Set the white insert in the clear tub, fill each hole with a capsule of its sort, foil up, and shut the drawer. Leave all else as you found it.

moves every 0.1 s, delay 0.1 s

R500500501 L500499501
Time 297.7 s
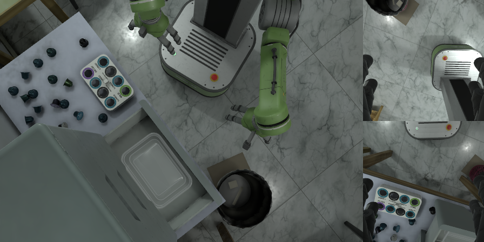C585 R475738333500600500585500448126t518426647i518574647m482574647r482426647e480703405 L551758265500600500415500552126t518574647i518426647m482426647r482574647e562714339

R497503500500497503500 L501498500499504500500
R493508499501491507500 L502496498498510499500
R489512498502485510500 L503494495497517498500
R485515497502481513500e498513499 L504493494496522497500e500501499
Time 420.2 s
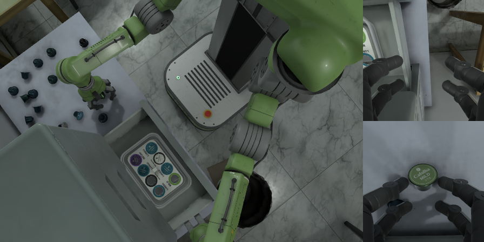C585 R421801294515597480579500561037t519474647i518527647m482523646r482476646e474742352 L509758180492599495553500415054t519535646i518465646m482465647r482535646e541717252

R498493503485500489500 L500499501
R498494504485500489500
R498494504485500489500
R498495504485500489500
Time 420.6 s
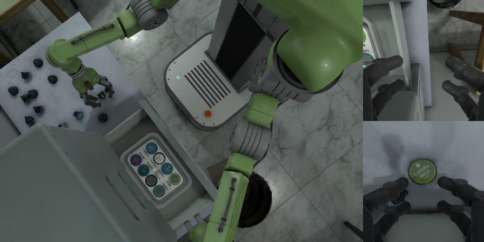C585 R421797295533584457579500561037t519474647i518527647m482527646r482474646e470742355 L509758180492599494553500415054t519535646i518465646m482465647r482535646e541717253

R498495504485500489500
R498495504486500489500
R498495504487500490500
R499497503491500494500
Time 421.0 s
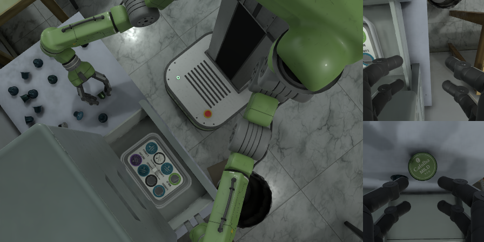C585 R420795295545568442579500561037t519474647i518527647m482527646r482474646e464741356 L509758180492599494553500415054t519535646i518465646m482465647r482535646e541717253

hold
hold
hold
R501502500500501500500
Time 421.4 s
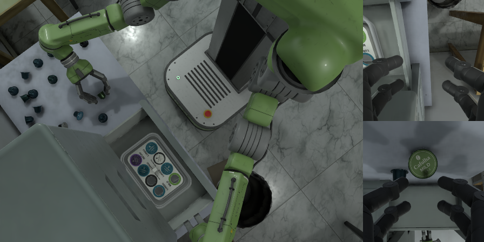C585 R420794296549558435579501561037t519474647i518527647m482527646r482474646e461740357 L509758180492599494553500415054t519535646i518465646m482465647r482535646e541717253

R501505500
R500509501500501500500
R500512501
R501511501
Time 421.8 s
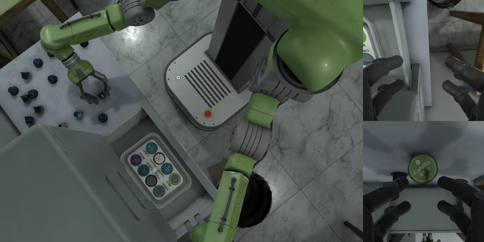C585 R420795296549558435580501560037t519474647i518527647m482527646r482474646e461741357 L509758180492599494553500415054t519535646i518465646m482465647r482535646e541717253

R501507500t500503500i500496499m500498500r500502500
R500503500t500508500i500491499m500492500r500508500
R500501500t500511500i500489500m500489500r500511500
R501501501t500505500i500496500m500490500r500510500
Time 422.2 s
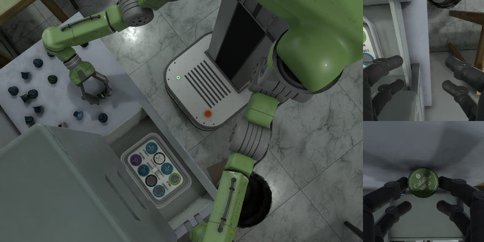C585 R420800296549558435580500560033t519475647i518525647m482526646r482475646e460741356 L509758180492599494553500415054t519535646i518465646m482465647r482535646e541717253

Rt500499500i500501500m500496500r500504500
Rt500503499i500496499
Rt500507498i500490497m500496498r500504498
hold
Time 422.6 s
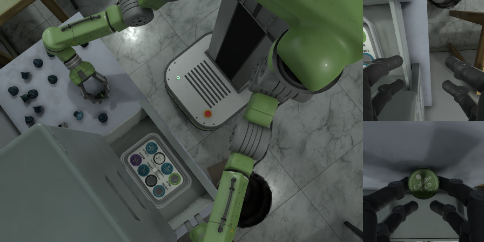C585 R420800296549558435580501560025t519480647i518521647m482516646r482484646e460741356 L509758180492599494553500415054t519535646i518465646m482465647r482535646e541717253

R501498501
R501492501
R501485500501501500500
R503477498502503499500
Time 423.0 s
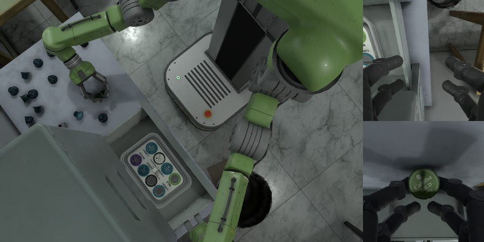C585 R420799296549558435580500560022t519482647i518520647m482513644r482488644e461741357 L509758180492599494553500415054t519535646i518465646m482465647r482535646e541717253

R506472497503506498500
R510473494504510497500
R514476491506514496500
R516478489507516495500
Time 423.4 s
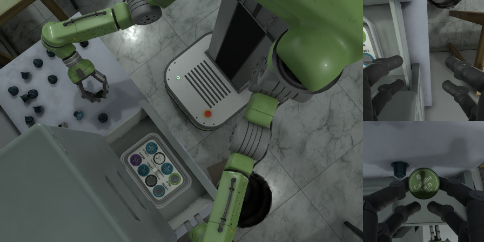C585 R421789295545560434584497554022t519482647i518520647m482513644r482488644e468741358 L509758180492599494553500415054t519535646i518465646m482465647r482535646e541717253

R516478489507516494500
R516478489507516494500
R516479489507516495500
R515479489507516495500
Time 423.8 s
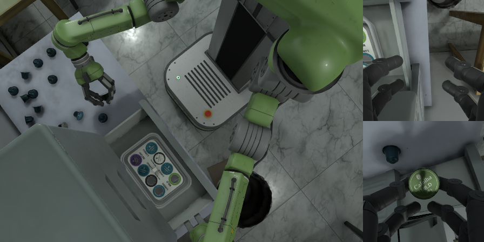C585 R428780290532565431594485531022t519482647i518520647m482513644r482488644e481741361 L509758180492599494553500415054t519535646i518465646m482465647r482535646e541717253

R515478489507516495500
R516479490507516495500
R516479490507516495500
R516479489507515495500
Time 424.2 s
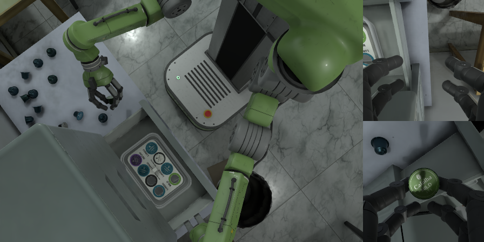C585 R435769284518572433597476501022t519482647i518520647m482513644r482488644e489739363 L509758180492599494553500415054t519535646i518465646m482465647r482535646e541717253

R515480488507516495500
R516485486507516495500
R517490483507516495500
R517495480508516495500
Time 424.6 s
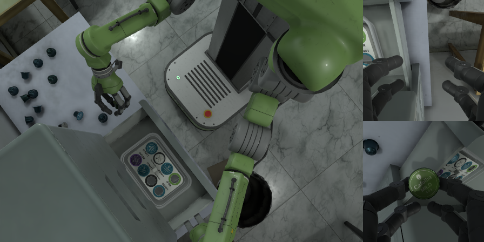C585 R442762278508579439592471474022t519482647i518520647m482513644r482488644e492736365 L509758180492599494553500415054t519535646i518465646m482465647r482535646e541717253

R517498478508516494500
R518499478507516494500
R518499478507516495500
R517499478507516495500
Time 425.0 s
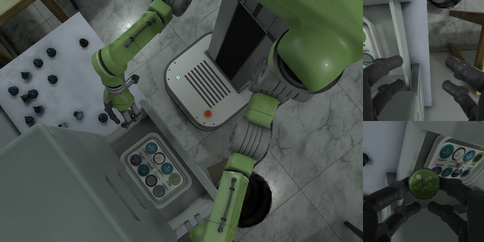C585 R449761269500585448580469449022t519482647i518520647m482513644r482488644e490733361 L509758180492599494553500415054t519535646i518465646m482465647r482535646e541717253

R518499478507517495500
R518499478508517495500
R517498478508516495500
R517498478507516495500
